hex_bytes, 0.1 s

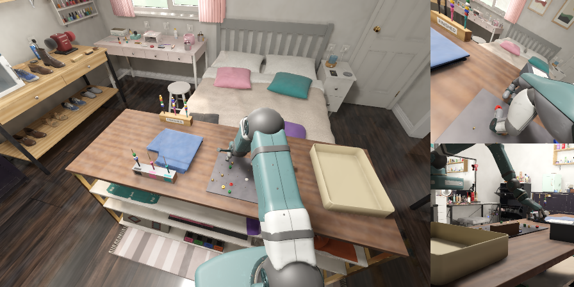R 70 817 700, -25 97 7, 23 -1 97, 16, tips 17 25 106, 17 69 107, 6 44 75. Base. Head -8 47. Camera 1677, 0 72 70, 100 0 0

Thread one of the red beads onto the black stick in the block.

7E18168077EC7F5805D4E800800800800800800800800800800800800800800
